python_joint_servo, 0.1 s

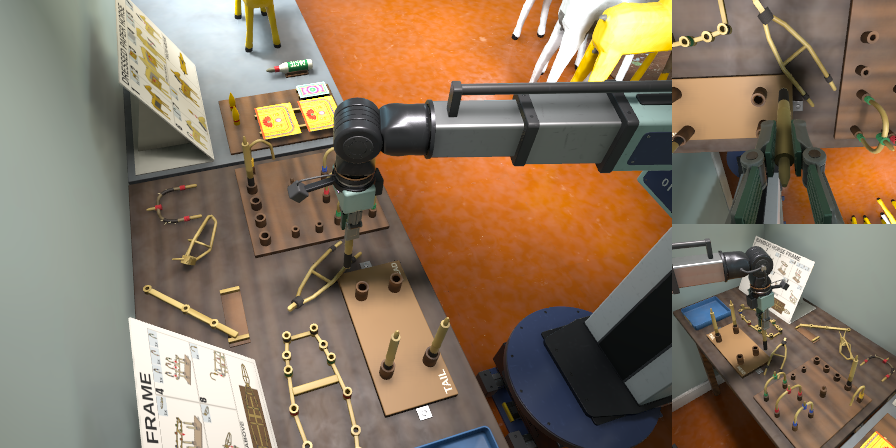R joints 17 87 103 103 0 -87 -17, 686 -195 181, 0 -1 -100, 0 -100 1, 14. Torso joints 694. Base. Camera 884 317 884, -20 -59 -79, -96 29 3
arm.servo_j([0.295, 1.521, 0.103, 0.103, -0.007, -1.522, -0.294])
arm.gripper.move(0.014)
torso.move(0.694)
base.move(0.000, 0.000, 0.000)

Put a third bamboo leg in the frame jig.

arm.servo_j([0.245, 1.511, 0.090, 0.090, -0.002, -1.516, -0.244])
arm.gripper.move(0.000)
